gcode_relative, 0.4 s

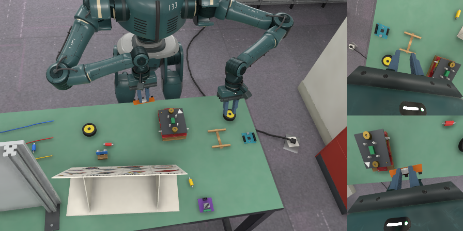R 333 -72 142, 22 6 -97, 8 -100 -4, 19. L 444 271 155, 32 3 -95, 8 -100 -1, 27. Base. Camera 1108 -184 1194, -53 17 -83, 17 98 9

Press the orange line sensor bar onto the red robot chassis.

T1 G91 G1 X-23.0 Y91.8 Z-43.3 A-0.8 B0.9 C-4.2 S0.0
